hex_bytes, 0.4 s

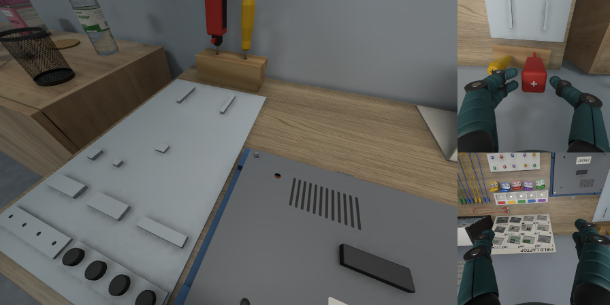R 468 -247 49, 0 100 0, -93 0 37, 126, tips 0 -75 146, 12 74 147, -12 74 147. L -31 15 518, -1 100 1, -93 -1 37, 51, tips 0 35 145, 12 -34 146, -12 -33 146. Base. Head 22 49. Camera 237, 0 75 66, 100 0 0

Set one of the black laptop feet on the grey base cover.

800800800800800800000800800800800800800800800800BA37306B9800800800973800800800800800800800800800800800800800800
